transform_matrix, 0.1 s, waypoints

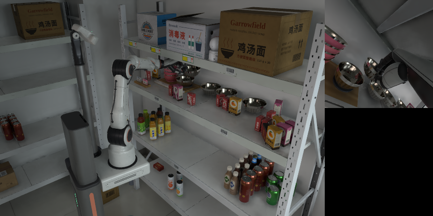R 717 326 161, 67 -17 -72, 74 6 67, 1, tips 21 54 176, 34 76 178, 9 76 178, -14 61 79, -31 60 72. Camera -386 -1224 768, 46 78 -43, 85 -52 -3
matrix: 0.068 0.738 0.671 0.717 0.984 0.061 -0.168 0.326 -0.165 0.672 -0.722 0.161; gripper: 0.001; thumb: 0.021 0.054 0.176; index: 0.034 0.076 0.178; middle: 0.009 0.076 0.178; ring: -0.014 0.061 0.079; little: -0.031 0.060 0.072

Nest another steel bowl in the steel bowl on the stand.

matrix: 0.078 0.727 0.682 0.718 0.985 0.052 -0.167 0.352 -0.157 0.685 -0.712 0.155; gripper: 0.000; thumb: 0.022 0.069 0.171; index: 0.033 0.070 0.176; middle: 0.008 0.068 0.174
